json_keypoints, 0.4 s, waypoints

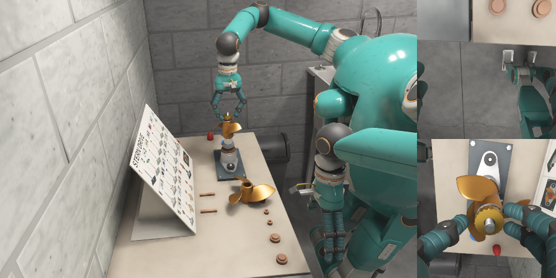R 439 -155 1006, 1 0 -100, 99 16 1, 37, tips 0 -28 145, 12 26 147, -12 26 146. L 276 307 907, 0 0 -100, 0 -100 0, 126, tips 0 75 145, 12 -74 147, -12 -74 147. Base. Camera 535 842 1453, -2 -88 -47, -100 5 -5
{"right": {"points": [437.5, -155.1, 1125.9, 410.8, -159.3, 1005.6, 467.0, -150.1, 1006.3], "thumb": [0.0, -27.7, 145.0], "index": [11.5, 26.5, 146.6], "middle": [-11.5, 26.3, 146.4]}, "left": {"points": [276.4, 307.8, 1026.7, 276.2, 234.4, 907.0, 276.0, 380.5, 906.5], "thumb": [0.0, 75.1, 145.4], "index": [11.5, -74.0, 146.6], "middle": [-11.5, -74.0, 146.6]}, "base": [0.0, 0.0, 0.000]}

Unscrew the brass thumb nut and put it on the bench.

{"right": {"points": [438.4, -154.0, 1125.1, 419.9, -133.0, 1005.0, 459.9, -173.6, 1005.3], "thumb": [0.0, -27.8, 145.0], "index": [11.5, 25.9, 146.5], "middle": [-11.5, 26.6, 146.2]}, "left": {"points": [276.5, 307.8, 1026.7, 276.3, 234.4, 906.9, 276.1, 380.5, 906.5]}, "base": [-0.1, 0.2, 0.000]}
